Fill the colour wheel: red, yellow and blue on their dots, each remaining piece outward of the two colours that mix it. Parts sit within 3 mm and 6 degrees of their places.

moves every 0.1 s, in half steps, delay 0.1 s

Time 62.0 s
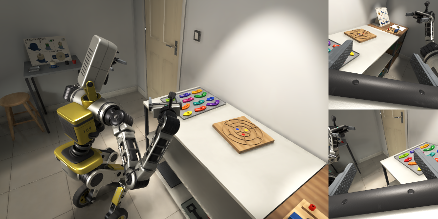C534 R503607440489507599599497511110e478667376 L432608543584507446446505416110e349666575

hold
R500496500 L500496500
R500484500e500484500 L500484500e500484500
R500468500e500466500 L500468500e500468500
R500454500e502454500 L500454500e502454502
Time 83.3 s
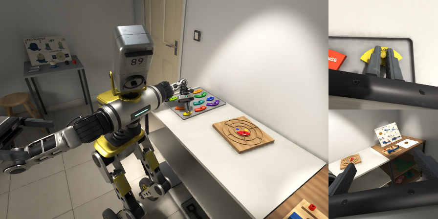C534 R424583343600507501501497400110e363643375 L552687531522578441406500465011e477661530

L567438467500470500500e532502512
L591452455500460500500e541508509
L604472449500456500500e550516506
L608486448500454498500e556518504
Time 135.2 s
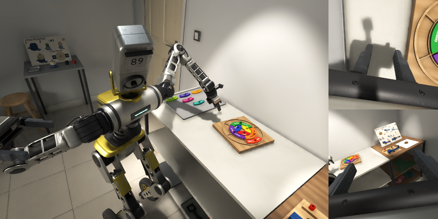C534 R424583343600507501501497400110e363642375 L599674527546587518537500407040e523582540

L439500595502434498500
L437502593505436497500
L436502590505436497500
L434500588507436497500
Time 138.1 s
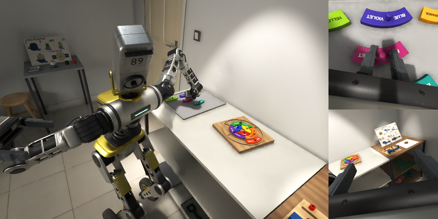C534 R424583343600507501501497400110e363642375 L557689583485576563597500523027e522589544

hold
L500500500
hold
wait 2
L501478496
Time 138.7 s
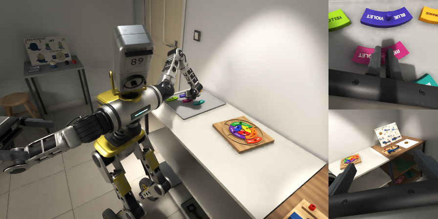C534 R424583343600507501501497400110e363642375 L557689583485576563597500523010e522589544

L506452489500504500500
L521438461500512500500
L537440427500520500500e480470488
L553456406500528502500e497484491
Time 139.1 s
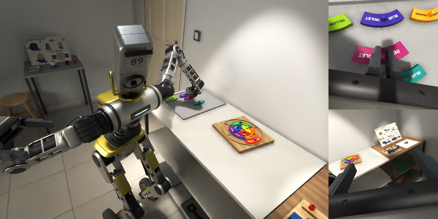C534 R424583343600507501501497400110e363642375 L560679577489576564599500517010e519584542

L560474397500532502500
L569490394500532500500
L571498394500532500500
L571500394500532500500
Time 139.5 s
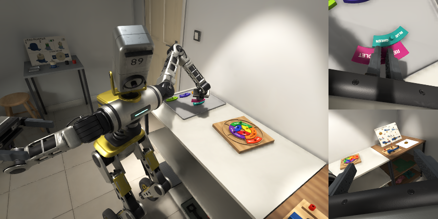C534 R424583343600507501501497400110e363643375 L574674555504576565600500494010e521583541

L571500392500532500500
L567500392498530500500
L564500389498530500500
L558500386500532498500
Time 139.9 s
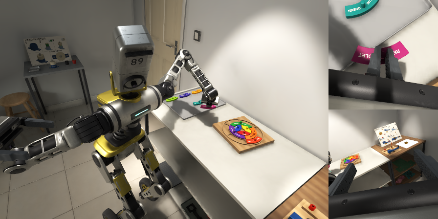C534 R424583343600507501501497400110e363643375 L588674532518576562596501471010e534590540

L552500385500532498500
L549498383500532500500
L545498382500532500500
L543500382500534500500
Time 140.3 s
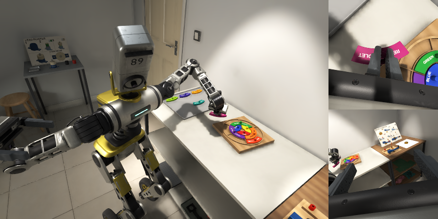C534 R424583343600507501501497400110e363643375 L600673507533576556586501449010e548603536

L543500380498534500500
L543498380498534500500
L545500382500534498500e547580437
L545504392500532498500e542560432
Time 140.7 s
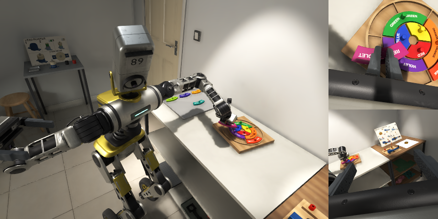C534 R424583343600507501501497400110e363643375 L609673481545577546571500429010e560622526

L541506405500528498500
L530510430500522500500
L520514455500514500500
L512512480
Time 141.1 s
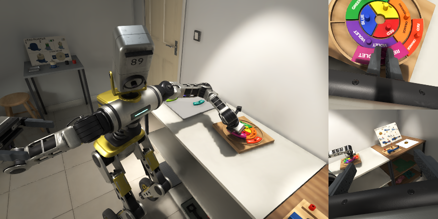C534 R424583343600507501501497400110e363643375 L617675463553576537557501417010e568633513

L503506494498502500500
hold
hold
L500510502
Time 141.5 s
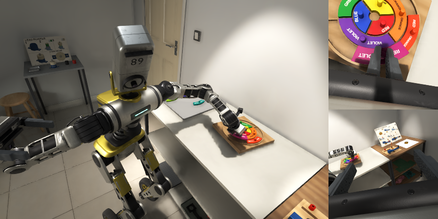C534 R424583343600507501501497400110e363643375 L618676461554577535555500416010e568634511

L502518502500500498500
L502522502
L500522500
L500520500500502500500
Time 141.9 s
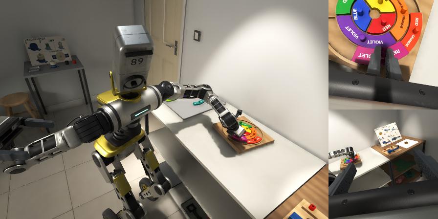C534 R424583343600507501501497400110e363643375 L618680461554576536555500417010e568635511

L500518500
L500516500
L500512500
L500506500
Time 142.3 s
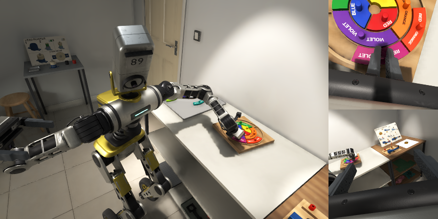C534 R424583343600507501501497400110e363643375 L618683461555576535554500416010e568636511

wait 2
L500502500500500500530
L500500500
L500496500
L498488502
